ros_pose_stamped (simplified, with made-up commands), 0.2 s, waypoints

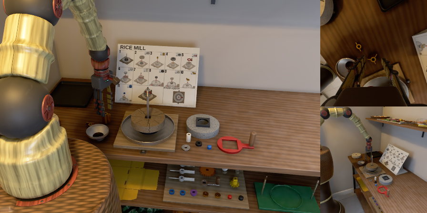R 679 -107 81, 0 0 -100, 80 -60 0, 54. Base. Camera -502 -225 840, 84 -9 -54, -11 -99 1
pose: {position: {x: 0.6795, y: -0.1067, z: 0.0810}, orientation: {x: -0.895, y: -0.446, z: -0.001, w: 0.001}}
gripper: {position: 0.0537}
base: {forward: 0.0000, left: 0.0000, turn_left: 0.000}

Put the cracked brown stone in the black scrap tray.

pose: {position: {x: 0.6759, y: -0.1082, z: 0.1175}, orientation: {x: -0.895, y: -0.446, z: -0.002, w: -0.003}}
base: {forward: -0.0001, left: 0.0000, turn_left: 0.000}
